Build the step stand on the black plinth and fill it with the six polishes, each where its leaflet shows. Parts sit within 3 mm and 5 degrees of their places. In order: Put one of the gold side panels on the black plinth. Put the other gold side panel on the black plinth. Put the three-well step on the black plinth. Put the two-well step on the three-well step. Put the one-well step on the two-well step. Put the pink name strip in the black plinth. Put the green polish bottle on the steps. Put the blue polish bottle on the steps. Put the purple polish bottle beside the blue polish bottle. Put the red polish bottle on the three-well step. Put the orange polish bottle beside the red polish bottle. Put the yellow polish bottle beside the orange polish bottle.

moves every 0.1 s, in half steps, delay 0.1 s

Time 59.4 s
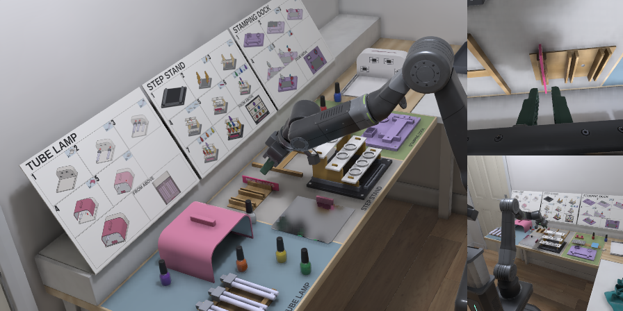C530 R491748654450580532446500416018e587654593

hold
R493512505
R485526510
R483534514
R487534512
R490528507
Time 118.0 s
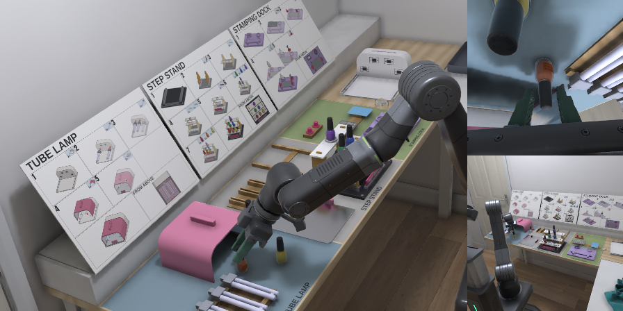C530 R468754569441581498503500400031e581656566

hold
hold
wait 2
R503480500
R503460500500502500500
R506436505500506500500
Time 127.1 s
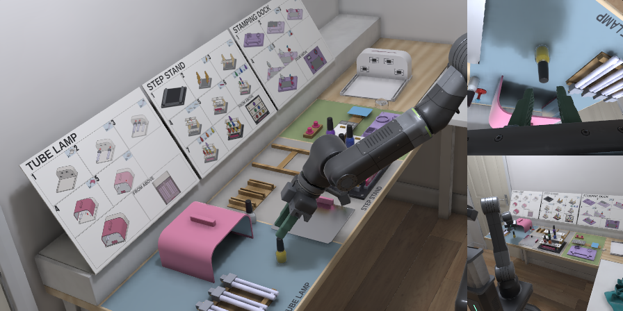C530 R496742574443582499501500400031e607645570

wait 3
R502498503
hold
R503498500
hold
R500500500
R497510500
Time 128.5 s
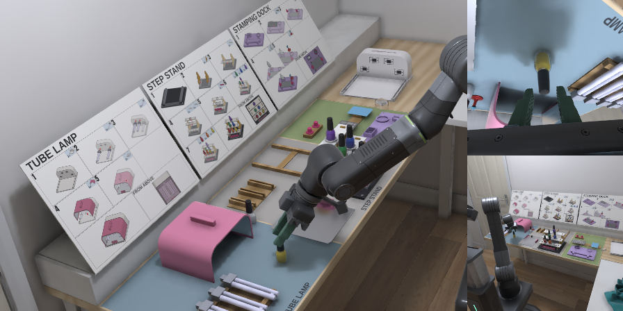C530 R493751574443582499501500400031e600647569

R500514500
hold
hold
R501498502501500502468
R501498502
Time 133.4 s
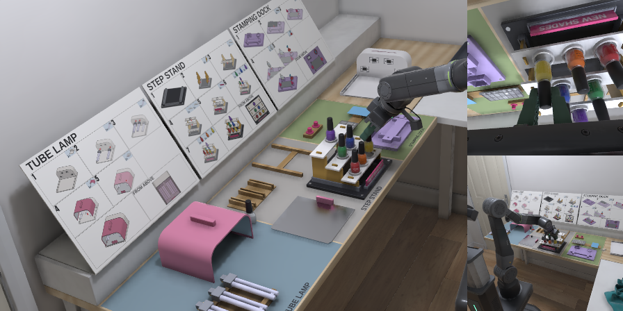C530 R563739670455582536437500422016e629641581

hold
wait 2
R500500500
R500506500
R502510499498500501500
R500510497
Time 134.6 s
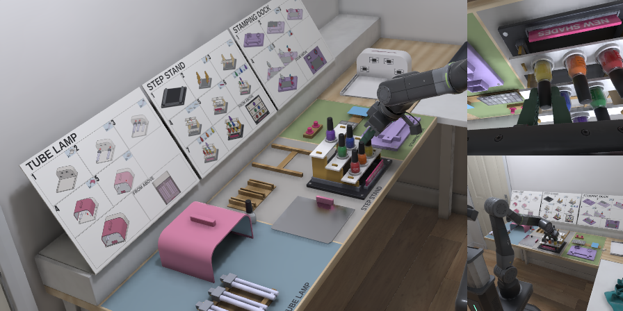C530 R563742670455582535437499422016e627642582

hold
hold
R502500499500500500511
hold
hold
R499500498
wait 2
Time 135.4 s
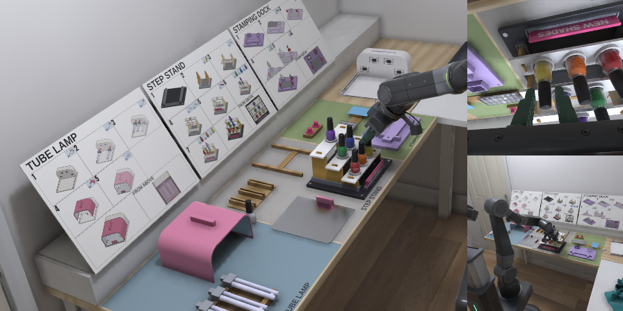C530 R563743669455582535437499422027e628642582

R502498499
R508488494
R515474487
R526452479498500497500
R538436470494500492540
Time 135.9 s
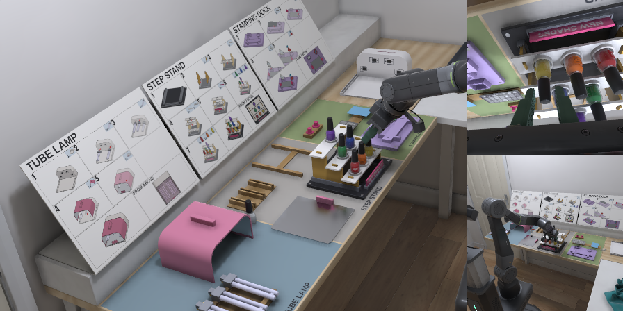C530 R566737667456583535437499422027e632641577

R546426465491500487540
R548422463488498484540
R548424463487498482540
R542430465488500484540
R531446475491500487540
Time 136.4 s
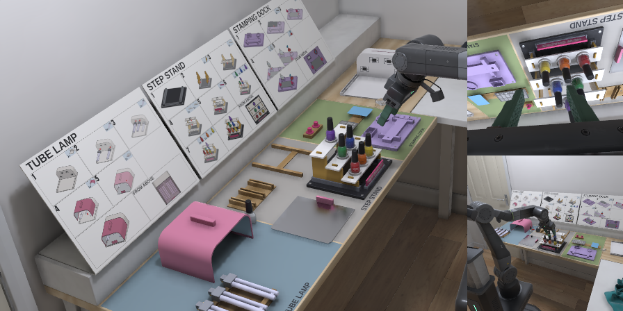C530 R578717657467591526438500422078e644642564

R520466483494498492532
R510484493
R503494498499500498500
hold
hold
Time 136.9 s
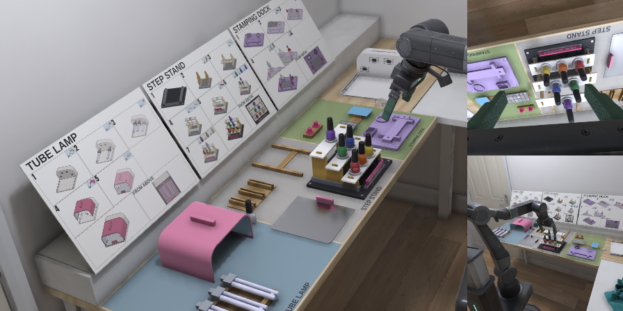C530 R581712655471593523438500421110e645642563

hold
hold
hold
hold
hold
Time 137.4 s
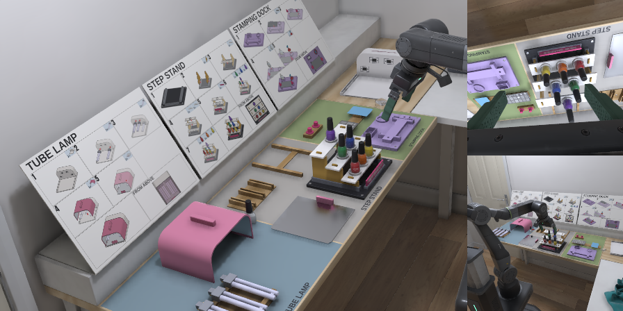C530 R581712655471593523438500421110e645642563

hold
hold
hold
hold
hold
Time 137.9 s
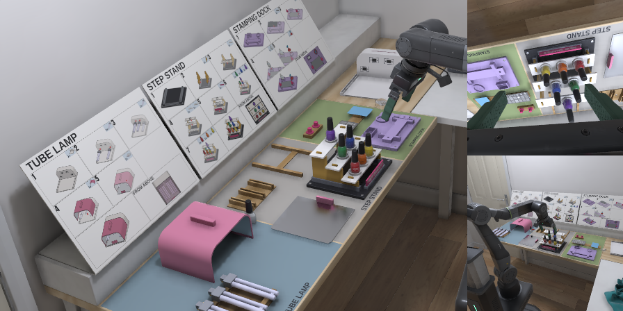C530 R581712655471593523438500421110e645642563

done
